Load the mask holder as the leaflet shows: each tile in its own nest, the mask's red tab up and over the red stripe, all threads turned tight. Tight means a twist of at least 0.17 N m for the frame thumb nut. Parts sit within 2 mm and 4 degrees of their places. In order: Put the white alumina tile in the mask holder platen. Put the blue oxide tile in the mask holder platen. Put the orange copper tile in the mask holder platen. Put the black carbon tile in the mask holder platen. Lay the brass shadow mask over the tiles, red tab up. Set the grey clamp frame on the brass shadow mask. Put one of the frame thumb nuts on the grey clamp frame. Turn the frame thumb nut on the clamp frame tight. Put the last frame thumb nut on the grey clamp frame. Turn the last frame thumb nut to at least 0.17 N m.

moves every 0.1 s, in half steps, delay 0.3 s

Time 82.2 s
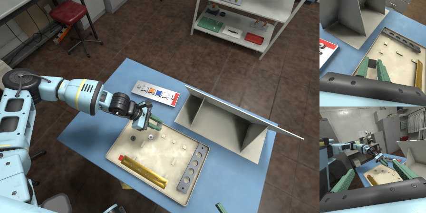C562 R525625238448507585585505552110e545655123 L501677324571569486480500402024e388616329

L477498599500512500500
L469502597502512500500e518506505
L465506595502512500500e526508507
L459512593500510500500e530510507
L455520587500508500500
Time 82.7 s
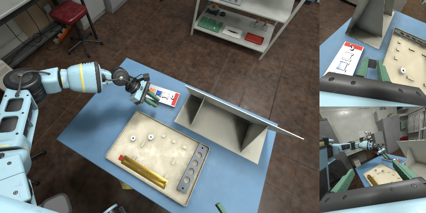C562 R525625238448507585585505552110e545655123 L495675351569569478470500405024e390617330

L455524579502506500500
L460530567502504500500
L472528547
L483524529
L494516514
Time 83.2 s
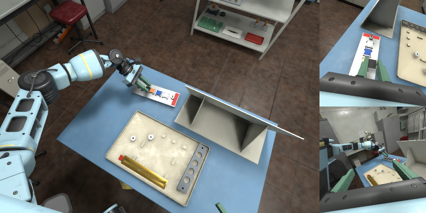C562 R525625238448507585585505552110e545655123 L484680373567569473462500407024e399621331

L498510504
hold
hold
hold
L498506500
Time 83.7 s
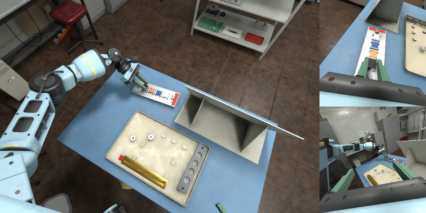C562 R525625238448507585585505552110e545655123 L482684377567569473462500407024e403624331

L498510500
L498516500
L498518500
L500514500
L500508500
hold
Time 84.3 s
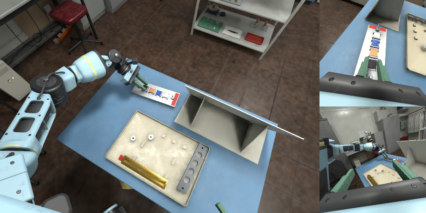C562 R525625238448507585585505552110e545656123 L482687377567569473462500407024e404625331

hold
hold
L500502502500500502513
hold
hold
hold
